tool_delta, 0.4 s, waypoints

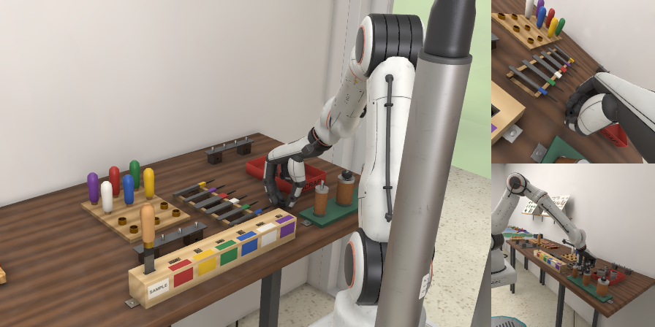R 126 688 1334, 0 100 0, -77 0 64, 18, tips 22 46 177, 34 86 178, 8 85 178, -14 57 88, -30 57 79. Base. Camera 1512, 2 40 91, 100 -4 0

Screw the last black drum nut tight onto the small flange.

R499494437500500500485t501513496i499493498m500494498r500501495l500501496 B500500500
